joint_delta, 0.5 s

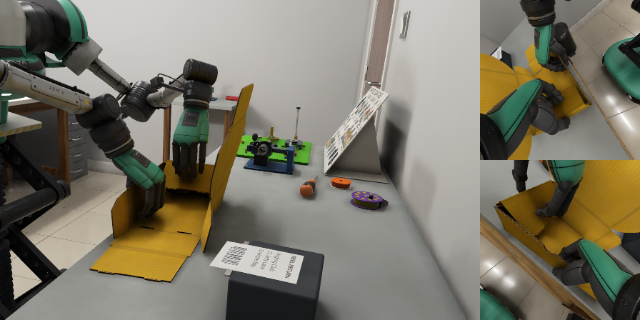R joints 97 40 -112 114 50 -53 80, 453 -40 17, -18 10 -98, 96 24 -15, 0, tips 19 42 123, 24 54 124, 4 53 123, -12 51 120, -28 55 109. L joints 53 25 -40 95 60 -98 -40, 497 95 79, -2 30 -95, -9 95 30, 38, tips 15 -21 124, 21 -72 125, 4 -74 125, -12 -73 122, -28 -74 109. Torso joints 212. Base. Camera 818 -753 344, -21 94 -26, 97 24 8

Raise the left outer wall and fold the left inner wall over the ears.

R490492494484504507495500t502534481i495484493m501494497r501498500l500500500 L563442426443442444540484t500491499i500503500m500502500r500502500l500502500 B500500500
